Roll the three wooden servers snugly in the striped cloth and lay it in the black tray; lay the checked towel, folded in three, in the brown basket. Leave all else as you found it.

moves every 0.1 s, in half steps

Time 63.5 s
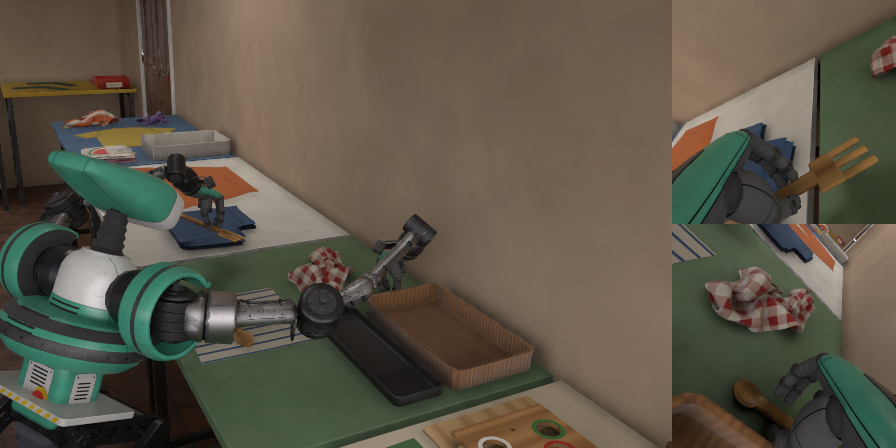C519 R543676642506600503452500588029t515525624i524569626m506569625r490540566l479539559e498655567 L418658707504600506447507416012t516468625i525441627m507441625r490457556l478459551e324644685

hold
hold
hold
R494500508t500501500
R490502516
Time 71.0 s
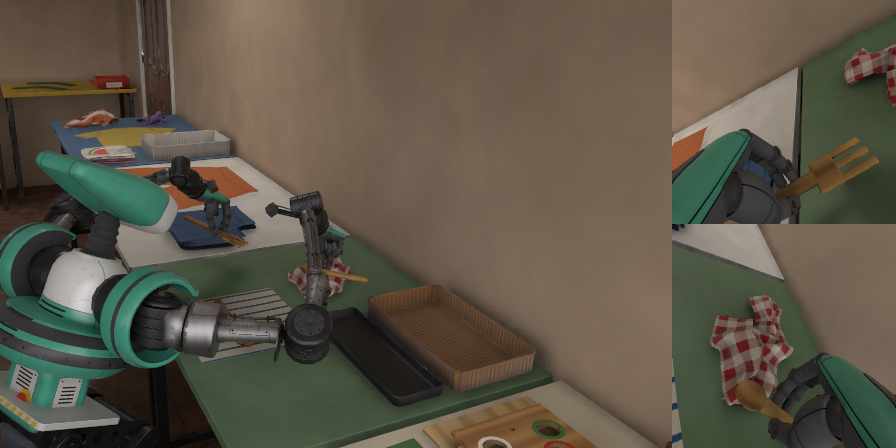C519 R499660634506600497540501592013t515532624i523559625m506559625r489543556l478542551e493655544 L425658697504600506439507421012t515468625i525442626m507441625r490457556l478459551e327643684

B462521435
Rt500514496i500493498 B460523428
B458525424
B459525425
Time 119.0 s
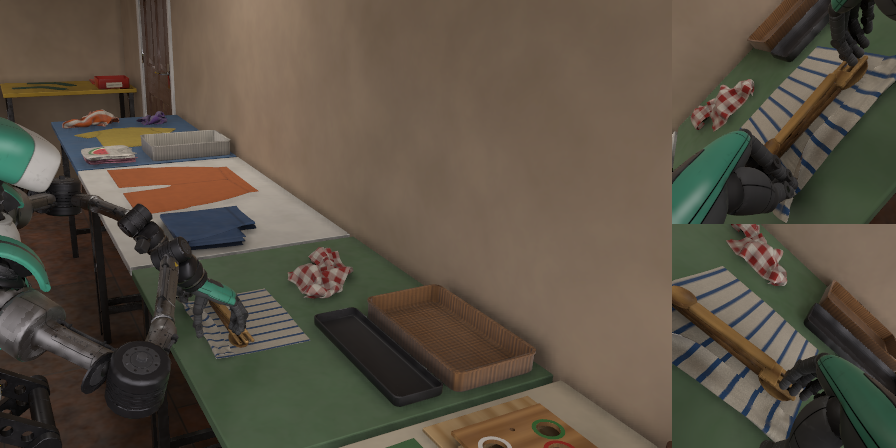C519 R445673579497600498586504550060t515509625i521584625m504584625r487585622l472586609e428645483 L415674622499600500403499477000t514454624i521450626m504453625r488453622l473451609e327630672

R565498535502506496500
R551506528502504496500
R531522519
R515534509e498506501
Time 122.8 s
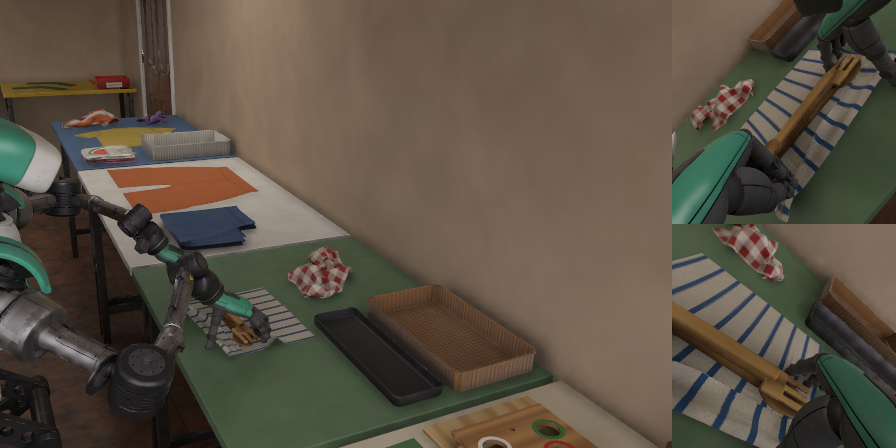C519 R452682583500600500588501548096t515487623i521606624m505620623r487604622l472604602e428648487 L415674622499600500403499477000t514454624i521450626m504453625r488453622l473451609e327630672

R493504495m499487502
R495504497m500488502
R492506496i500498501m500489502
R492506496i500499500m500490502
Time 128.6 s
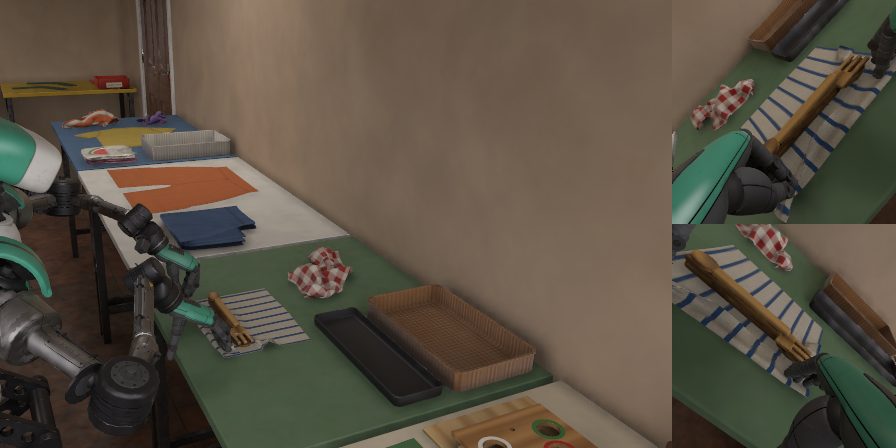C519 R433681570501600497587501549096t515488623i521604625m504606625r487607622l472604602e425647476 L415674622499600500403499477000t514454624i521450626m504453625r488453622l473451609e327630672

R480498488
R480500488
R480500491
R480498491
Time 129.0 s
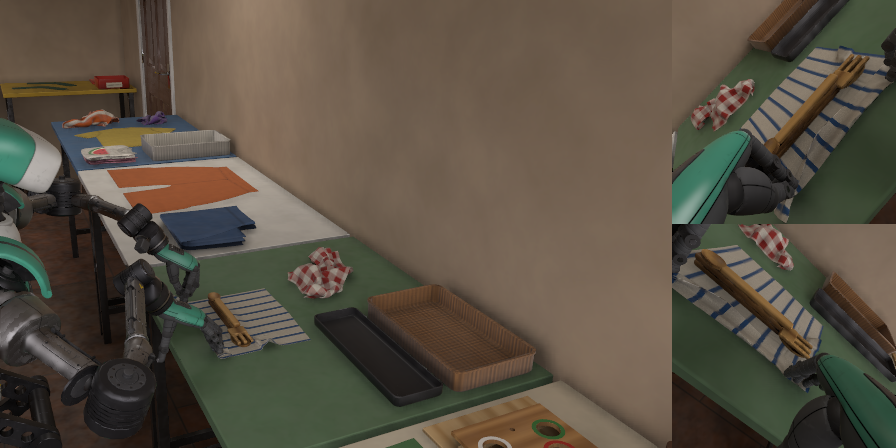C519 R429681567502600497587500550096t515488623i521604625m504606625r487607622l472604602e424647474 L415674622499600500403499477000t514454624i521450626m504453625r488453622l473451609e327630672

R481498490
hold
R495500497
hold
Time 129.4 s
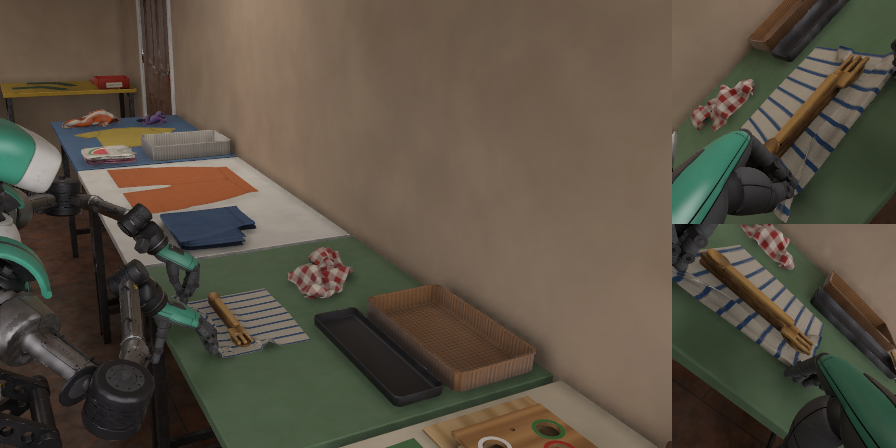C519 R427681566502600497587500549096t515488623i521604625m504606625r487607622l472604602e423647473 L415674622499600500403499477000t514454624i521450626m504453625r488453622l473451609e327630672

R500500500
hold
R501496502
R509486505
R519476510
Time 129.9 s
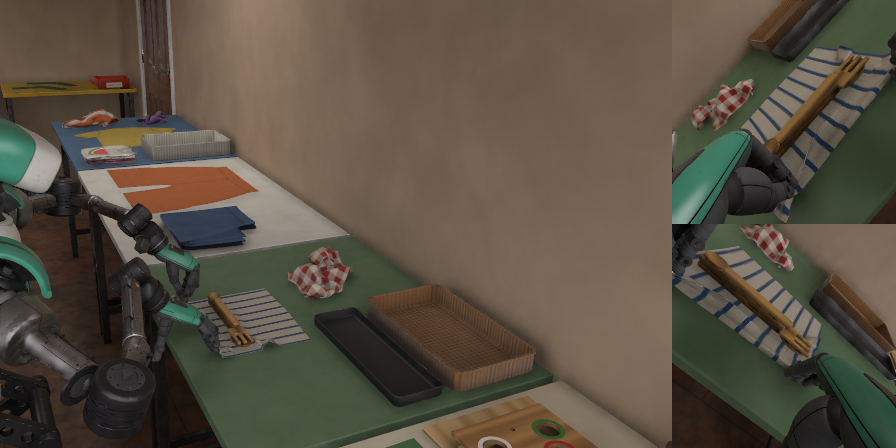C519 R429679567502600497587500549096t515488623i521604625m504606625r487607622l472604602e424647474 L415674622499600500403499477000t514454624i521450626m504453625r488453622l473451609e327630672

R532480517
R539494522
R535508520
R523516512
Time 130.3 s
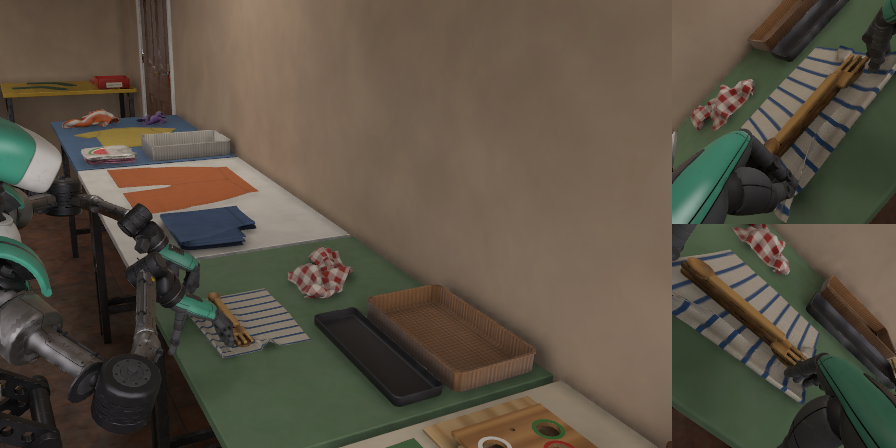C519 R436679571501600496587501550096t515488623i521604625m504606625r487607622l472604602e425647477 L415674622499600500403499477000t514454624i521450626m504453625r488453622l473451609e327630672

R507516502
R493512495
R482506491
R477502488
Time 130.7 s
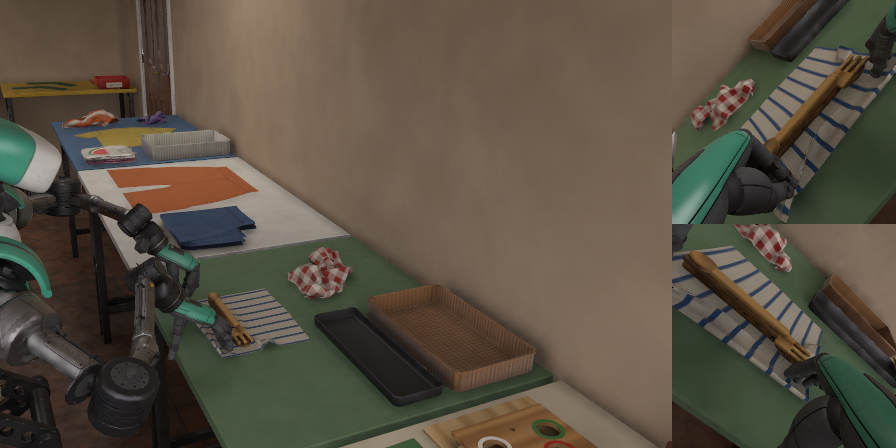C519 R434681570502600497587500549096t515488623i521604625m504606625r487607622l472604602e424648476 L415674622499600500403499477000t514454624i521450626m504453625r488453622l473451609e327630672

R476500486e498492488
R476500486
R477500488
R477500488
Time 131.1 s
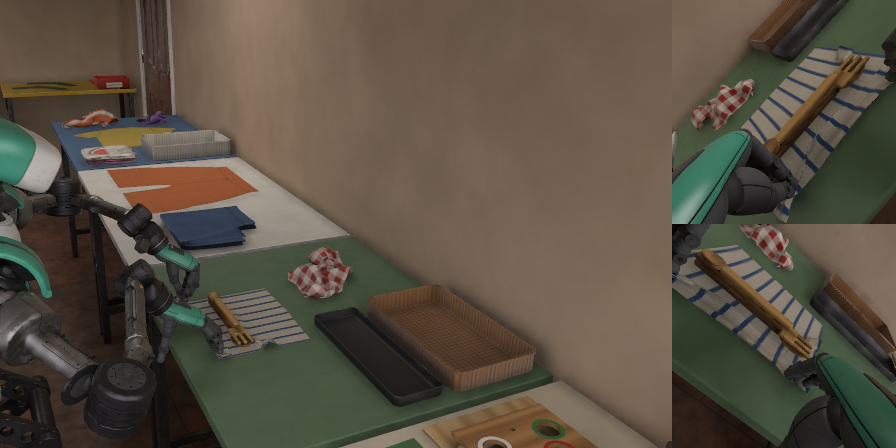C519 R430681568502600497587500549096t515488623i521604625m504606625r487607622l472604602e424647474 L415674622499600500403499477000t514454624i521450626m504453625r488453622l473451609e327630672

R477500488
R477498488
R480500491
R484500493
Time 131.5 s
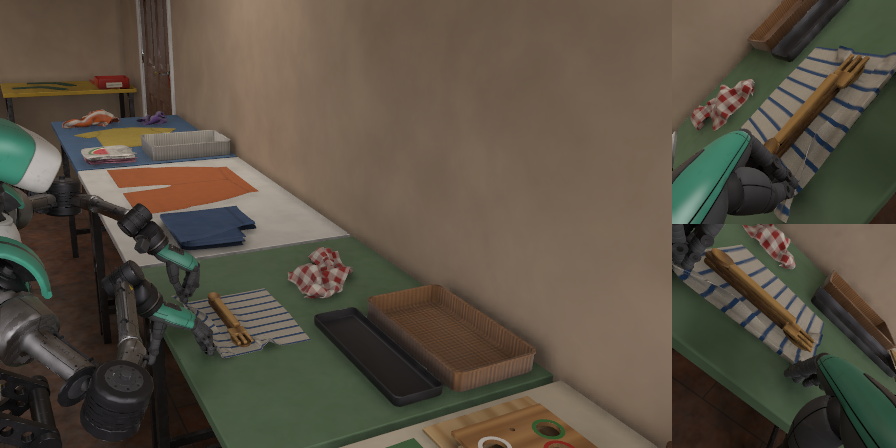C519 R425681565502600497587500550096t515488623i521604625m504606625r487607622l472604602e423647473 L415674622499600500403499477000t514454624i521450626m504453625r488453622l473451609e327630672

hold
hold
hold
R505480503t500505502i500494501m500494500r500494500l500496502 L495508497498488501500
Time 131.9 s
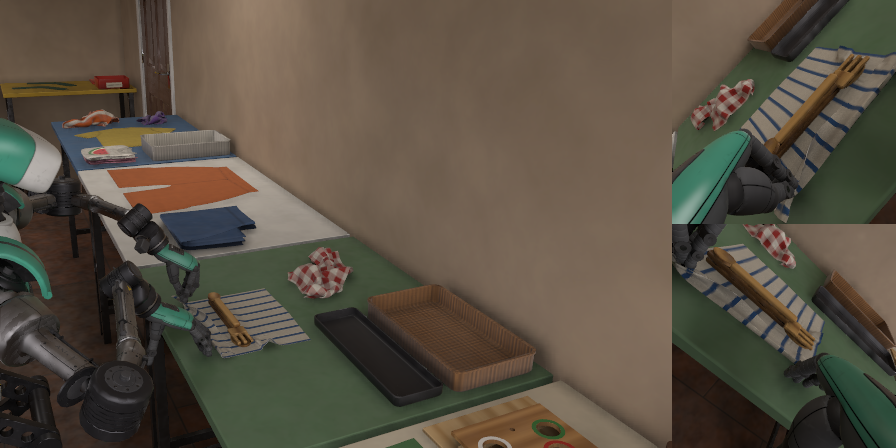C519 R424681565502600497587500549096t515488623i521604625m504606625r487607622l472604602e423647472 L415674622499600500403499476000t514454624i521450626m504453625r488453622l473451609e327630672

R514460504t500511502i500489501m500489500r500488500l500492504 L486518493500478503500
R526452494500496500500t500511501i500490500m500488500r500489500l500492504 L485524491500478503500
R541456477500492500500t500512500i500494499m500488500r500489500l500495503 L488524492500484503500
R554464456501486502500t500510499i500493499m500488500r500489500l500493503 L493514495
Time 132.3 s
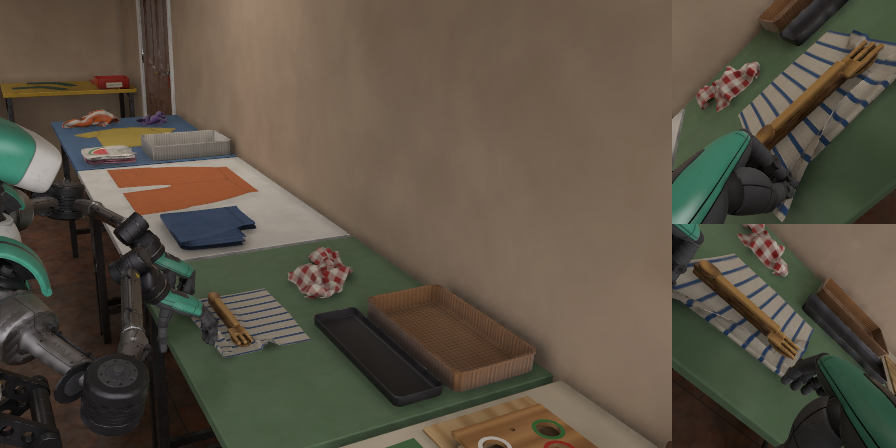C519 R431672562502600497585500553075t515502625i521592626m504591625r487592622l472596606e423643470 L413679620497600499407497463000t514454624i521450626m504453625r488453622l473451609e329632671

R564472439501482502500t500511500i500489500m500488500r500489500l500489503 L496504498500498500500
R571478432501482502500t500513500i500489500m500488500r500489500l501492502
R572478430501482502500t500512500i500489500m500488500r500488500l500491501
R571478432503480500500t500510500i500490500m500495500r500489500l500489500
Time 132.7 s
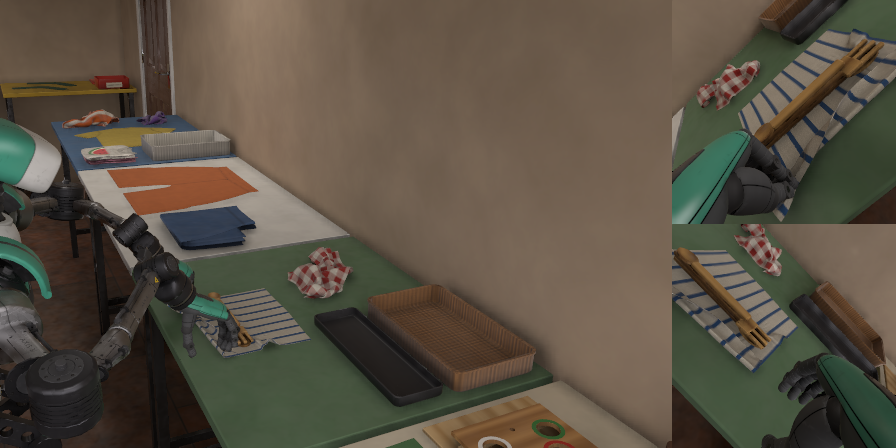C519 R445667548501600498577501564046t515516624i521578626m504576625r487578622l472584609e413631452 L412679620497600499407497463000t514454624i521450626m504453625r488453622l473451609e329632671

R571478432503480500500t500502500i500495500m500495500r500495500l500489500
R571480432503482500500t500502500i500496500m500497500r500497500l500496500 L500500500
R571480432501482502500t500499500i500499500m501500500l500498500
R568480434501482502500t500506499i500495499m500499499
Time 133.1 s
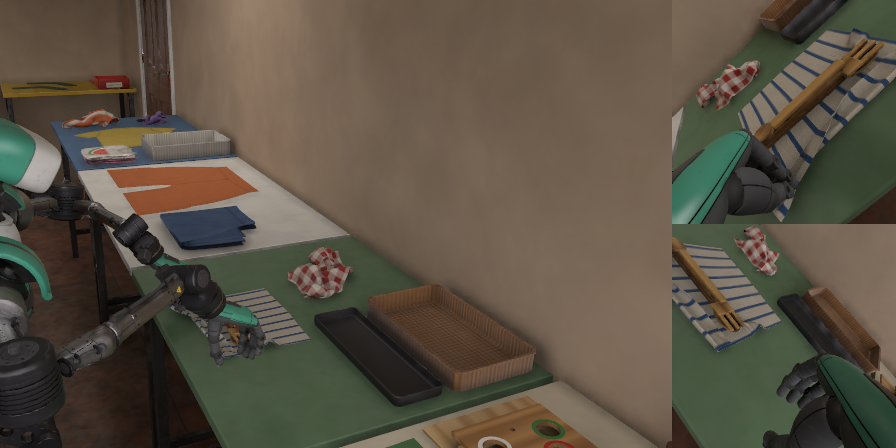C519 R460663534500600499567501574040t515518624i521573626m504574625r487573622l472576609e403621443 L412679620497600499407497463000t514454624i521450626m504453625r488453622l473451609e329632671

R563480438501482502500t500501500i500499500m500499500
R549486452500486500500t500503500i500498500
R533490468500490500500t500508499i500496499m500497500
R516496484t500501500i500501500m500499500
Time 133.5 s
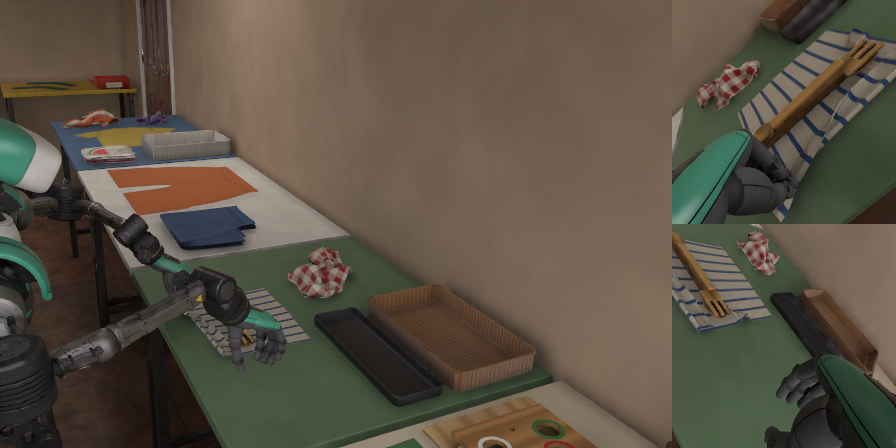C519 R469660525499600500561500580031t515525624i521569625m504571625r487573622l472575609e401618442 L413679620497600499407497463000t514454624i521450626m504453625r488453622l473451609e329632671

R505498493
hold
Rm500501500
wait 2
Lt504479491i498512495m500503498r499497500l499497501
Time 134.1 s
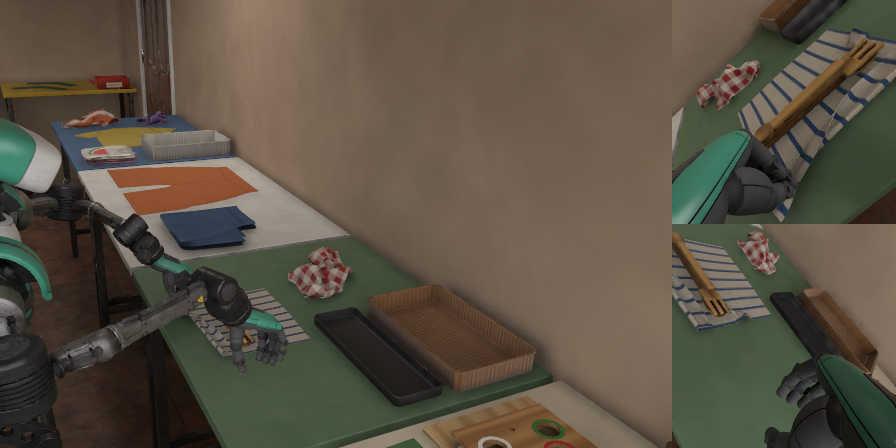C519 R469660524499600500561501580036t515522624i521572625m504572625r487573622l472575609e401618442 L413679620497600499407497463000t514454624i521450626m504453625r488453622l473451609e329632671

Lt502501499i500496500m499488501r499486502l496485502
Lt501525501i501479502m499470503r499470501l498471501
Lt501533501i501471500m499468501r500470500l500472500
Li500475499m501478499r501480498
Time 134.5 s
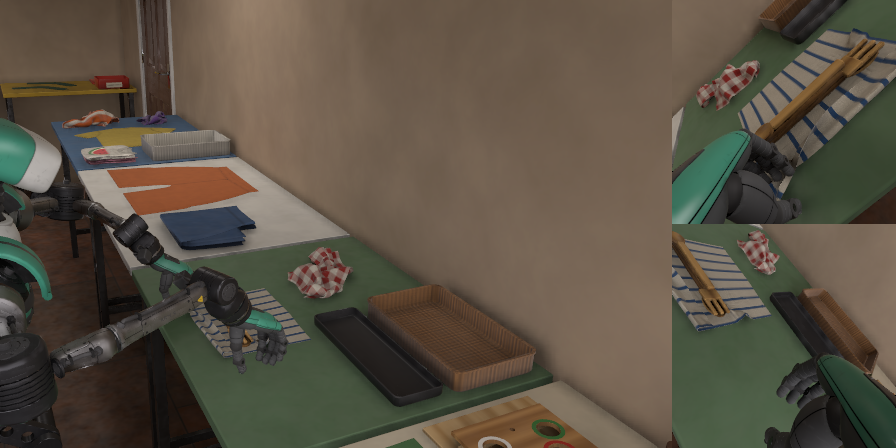C519 R469660524499600500561501580036t515522624i521572625m504572625r487573622l472575609e401618442 L413679620497600499407497463037t515478626i522427627m503424627r487423623l471422611e329632671

Lt500516499i499485498m501489498r501491498l502491498
Li499493498r501496499l502495498
Li500497500
Li500499500
Ll500499500
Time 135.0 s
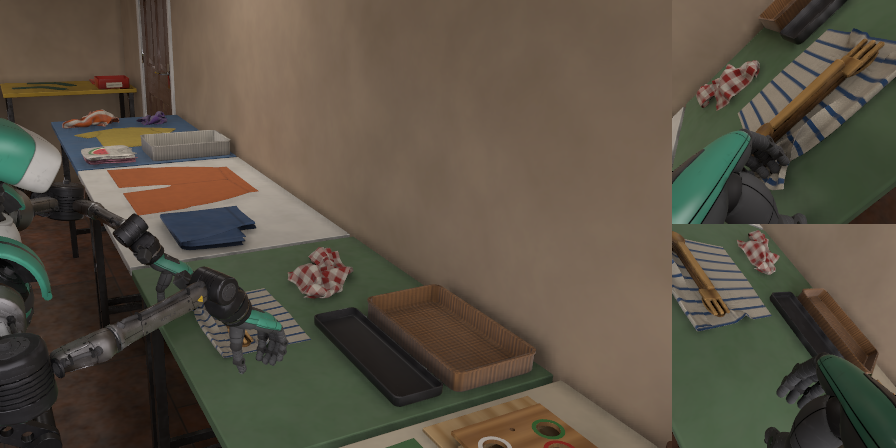C519 R469660524499600500561501580036t515522624i521572625m504572625r487573622l472575609e401618442 L413679620497600499407497463056t515488624i521418625m504417625r488417621l473415609e329632671

Li500501500
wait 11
L493502495
L485504489
L480502485
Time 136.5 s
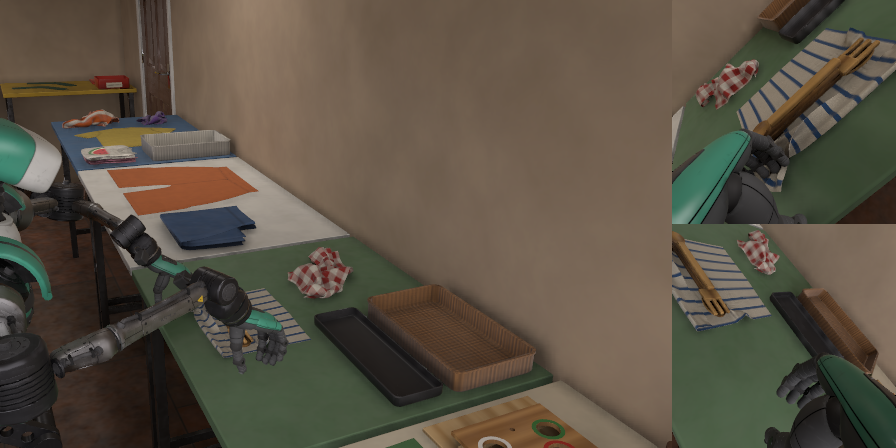C519 R469660524499600500561501580036t515522624i521572625m504572625r487573622l472575609e401618442 L411680619497600499407497463056t515488624i521418625m504417625r488417621l473415609e328633671

L479500487
L479500487
L477500485e497494503
L477500485
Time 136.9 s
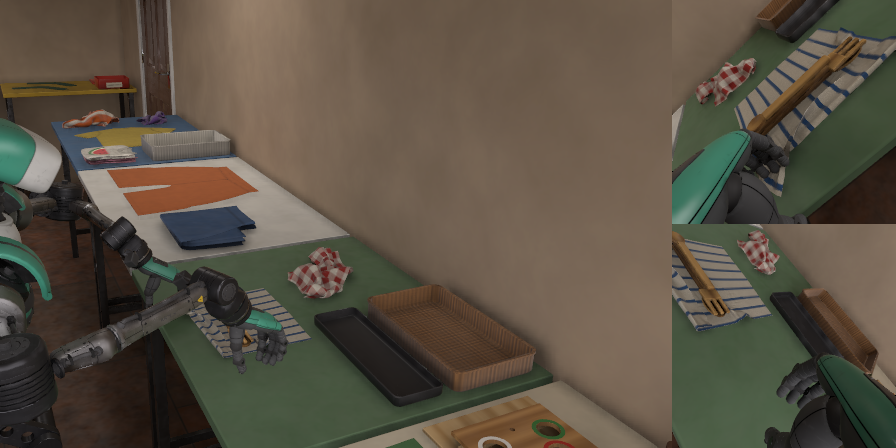C519 R469660524499600500561501580036t515522624i521572625m504572625r487573622l472575609e401618442 L406680616497600499407497463056t515488624i521418625m504417625r488417621l473415609e327633672

L481500487
L488500492
hold
hold
hold
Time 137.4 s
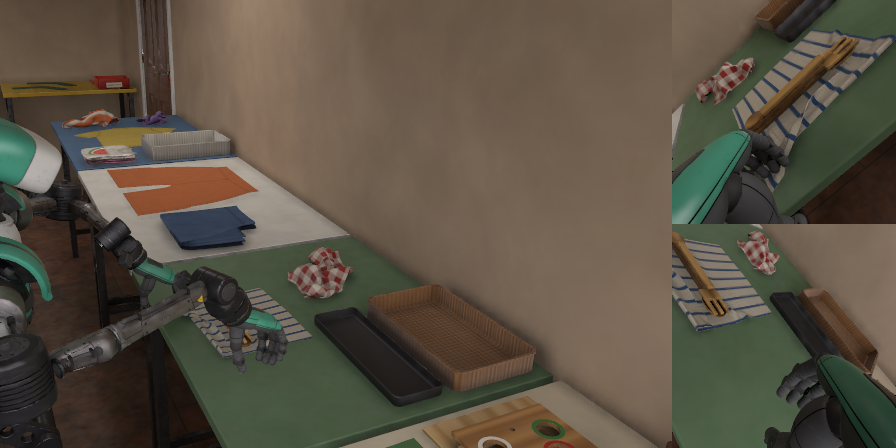C519 R469660524499600500561501580036t515522624i521572625m504572625r487573622l472575609e401619442 L404680615497600499407497463056t515488624i521418625m504417625r488417621l473415609e327632672

L493484495t500506500i500495500m500495500r500495500l500495500
L493468488t500511500i500489500m500489500r500489500l500493499
L513466481t500511500i500489500m500489500r500489500l500493498
L539476475l500495498
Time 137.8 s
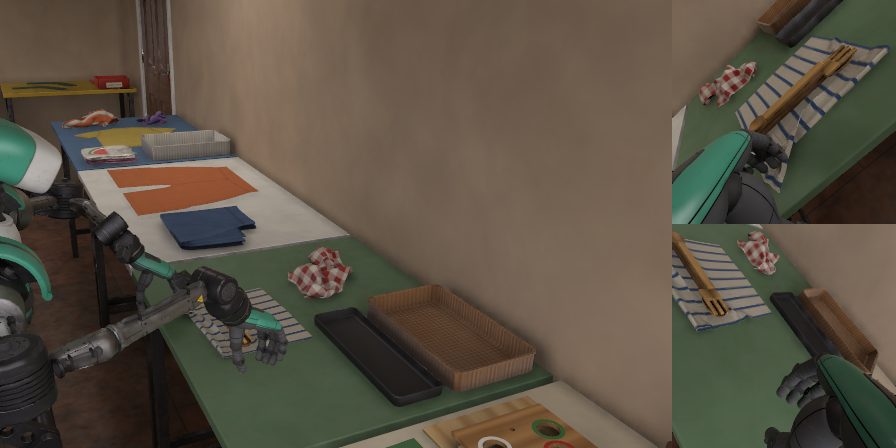C519 R469660524500600500561501580036t515522624i521572625m504572625r487573622l472575609e401619442 L404675612497600499407497463074t515497625i521408625m504408626r488408622l473410609e329631671

L558490470
L567496471
L568496473
L564498474e559496467
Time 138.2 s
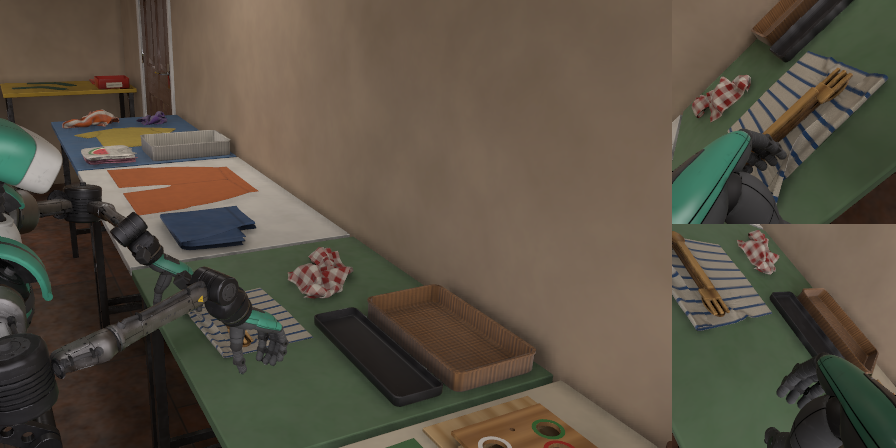C519 R469660524499600500561501580036t515522624i521572625m504572625r487573622l472575609e401619442 L417674607496600499407496463079t515500624i521406625m504406625r488405622l473406608e343632666

L548510479l500498499
L530520486
L512530495
L504530499
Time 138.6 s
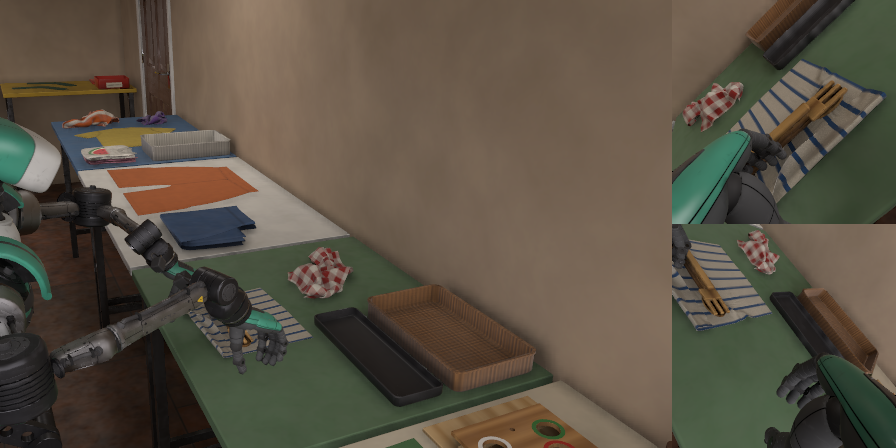C519 R469660524499600500561501580036t515522624i521572625m504572625r487573622l472575609e401618442 L425678603497600499407496463079t515500624i521406625m504406625r488405622l473407608e349633662

L500520500
hold
hold
L489500493
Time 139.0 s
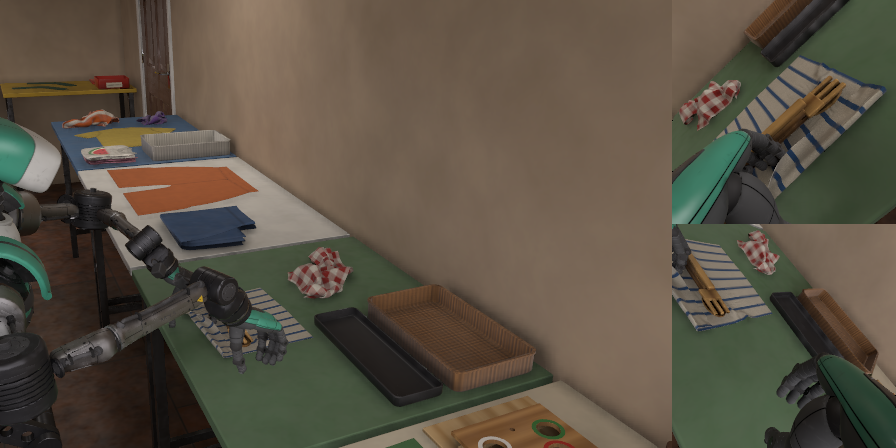C519 R469660524499600500561501580036t515522624i521572625m504572625r487573622l472575609e401618442 L425680603497600499407497463079t515500624i521406625m504406625r488405622l473407608e349634662

L479500487
L473500483
L473500483
L473500483m501501500
